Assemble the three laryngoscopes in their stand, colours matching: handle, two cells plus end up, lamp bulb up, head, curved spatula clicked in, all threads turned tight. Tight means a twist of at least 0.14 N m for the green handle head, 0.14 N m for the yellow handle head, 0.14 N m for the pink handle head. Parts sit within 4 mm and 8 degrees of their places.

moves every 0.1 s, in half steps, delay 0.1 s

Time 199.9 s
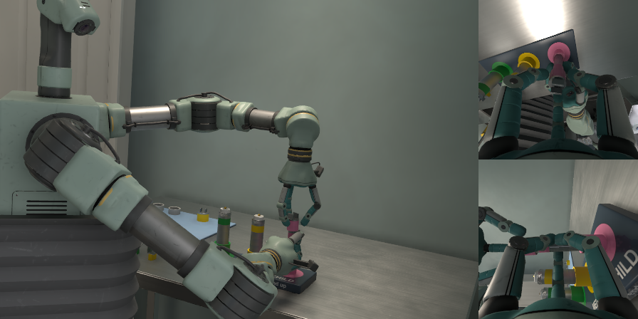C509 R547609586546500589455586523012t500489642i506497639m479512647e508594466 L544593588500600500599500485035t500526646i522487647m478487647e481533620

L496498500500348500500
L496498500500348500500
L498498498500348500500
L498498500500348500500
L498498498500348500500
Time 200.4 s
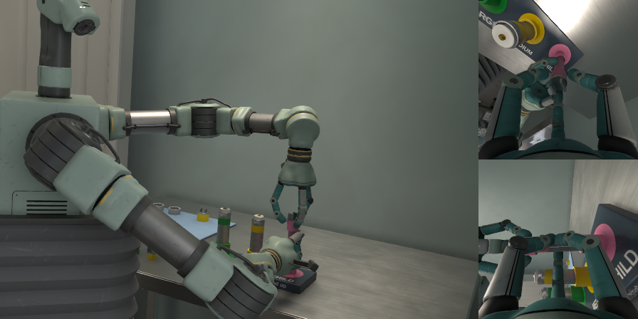C509 R547609586546500589455586523012t500489642i506497639m479512647e508594466 L544593588500600500564500577035t500526646i522487647m478487647e481538621

L496498500500348500500
L496498500500348500500
L496498500500348500500e507532490
L496498500500348500500
L498498500500348500500t500499500i499501500m502501500
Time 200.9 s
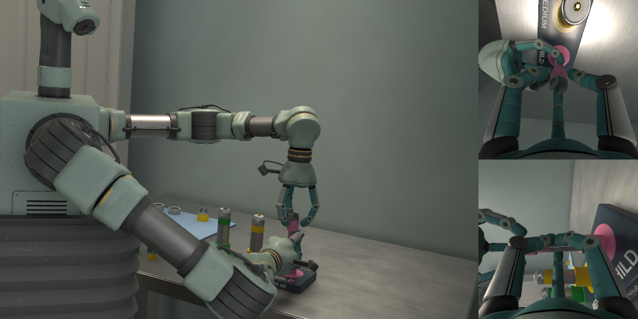C509 R547609586546500589455586523012t500489642i506497639m479512647e508594466 L544593588500600500468500595035t500526646i522487647m478487647e482542620

L498498500500380500500t500495500i496503500m505503500e505510492
L498500500500424500500
Lt500495500i495502500m505503500
Lt500495500i495502500m505503500
Lt500501500i495502500m501501500
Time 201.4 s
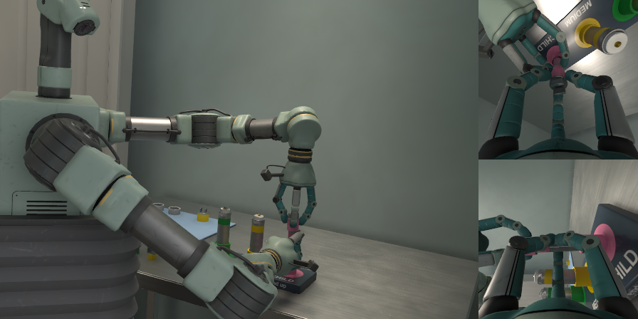C509 R547609586546500589455586523012t500489642i506497639m479512647e508594466 L544593588500600500418500558026t500521647i518490647m482489647e482545620

Lt500497498i495503497m505503497
Lt500492496i491505494m510507494
Lt500490496i490506494m512507494
Lt500492497i491505496m510506495
L496496498500532498500
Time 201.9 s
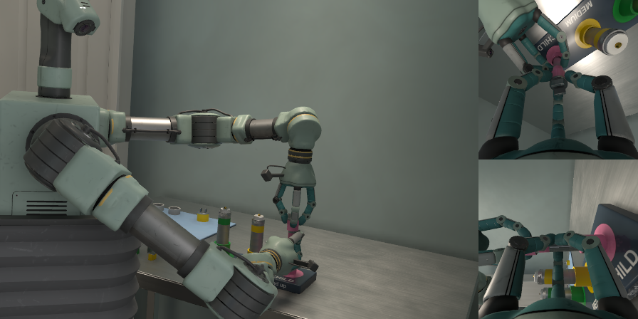C509 R547609586546500589455586523012t500489642i506497639m479512647e508594466 L544593588500600500418500557023t500520646i517491646m483490646e482545620

L496496498500576498500
L496498500500618500500
L496498500500640500500
L496498500500648500500
L496498500500650500500t500492497i491506495m511506495
